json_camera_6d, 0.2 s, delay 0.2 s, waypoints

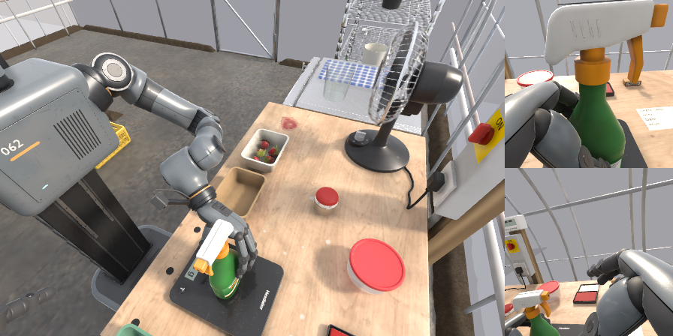R -215 176 279, 55 -2 83, 81 26 -53, 96, tips 17 -13 122, 29 106 124, 6 107 125, -18 107 121. L -53 203 507, -2 98 18, -97 -6 25, 49, tips 18 -11 124, 26 -76 125, 6 -77 125, -15 -73 121. Camera 1484, -2 -67 -74
{"right": {"position": [-0.215, 0.176, 0.279], "rotation": [0.200, -0.967, -0.160, 0.810, 0.255, -0.528], "gripper": 0.096, "thumb": [0.017, -0.013, 0.122], "index": [0.029, 0.106, 0.124], "middle": [0.006, 0.107, 0.125], "ring": [-0.018, 0.107, 0.121]}, "left": {"position": [-0.053, 0.203, 0.507], "rotation": [-0.261, 0.168, -0.951, -0.965, -0.062, 0.254], "gripper": 0.049, "thumb": [0.018, -0.011, 0.124], "index": [0.026, -0.076, 0.125], "middle": [0.006, -0.077, 0.125], "ring": [-0.015, -0.073, 0.121]}}

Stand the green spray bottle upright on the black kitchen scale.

{"right": {"position": [-0.215, 0.176, 0.279], "rotation": [0.200, -0.967, -0.160, 0.810, 0.255, -0.528], "gripper": 0.096, "thumb": [0.017, -0.013, 0.122], "index": [0.029, 0.106, 0.124], "middle": [0.006, 0.107, 0.125], "ring": [-0.018, 0.107, 0.121]}, "left": {"position": [-0.048, 0.182, 0.506], "rotation": [-0.255, 0.169, -0.952, -0.967, -0.057, 0.249], "gripper": 0.070, "thumb": [0.017, -0.001, 0.123], "index": [0.027, -0.090, 0.125], "middle": [0.006, -0.091, 0.125], "ring": [-0.016, -0.089, 0.121]}}
